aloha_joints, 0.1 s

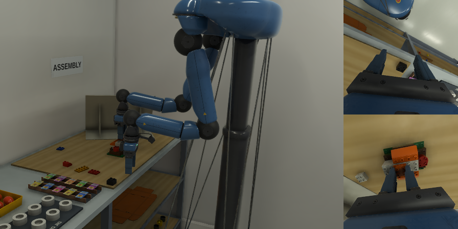R joints -20 16 85 0 -100 20, 506 -61 99, 1 0 -100, 1 100 0, 25. L joints 16 -23 122 0 -99 0, 288 274 86, 0 0 -100, -28 96 0, 69. Torso joints 797. Base. Camera -324 1533 690, 32 -92 -25, -94 -34 6
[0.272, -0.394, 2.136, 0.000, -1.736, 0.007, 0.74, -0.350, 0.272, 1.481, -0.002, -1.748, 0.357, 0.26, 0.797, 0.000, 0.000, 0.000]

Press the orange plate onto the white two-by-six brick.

[0.272, -0.394, 2.136, 0.000, -1.736, 0.007, 0.74, -0.350, 0.272, 1.474, -0.002, -1.740, 0.357, 0.00, 0.797, 0.000, 0.000, 0.000]
